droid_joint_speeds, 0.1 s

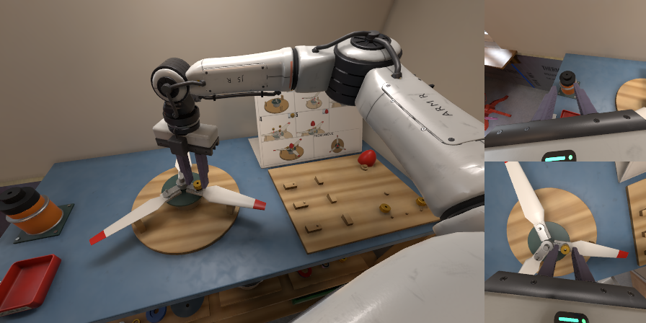R joints 102 23 -102 84 -78 84 104, 505 -96 113, 0 0 -100, -70 -72 0, 34. L joints 96 69 -85 127 -126 77 68, 542 304 225, 74 9 -67, 12 -99 0, 43. Torso joints 376. Base. Head -28 42. Camera 144 -39 492, 66 -35 -67, -47 -88 0

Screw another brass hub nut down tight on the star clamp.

[0.25, 0.22, 0.12, 0.17, 0.17, 0.24, -0.29, 0.74, 0.00, -0.01, 0.00, -0.01, 0.00, 0.01, 0.00, 0.66, -0.001, 0.000, 0.000, 0.00, 0.00, 0.00]
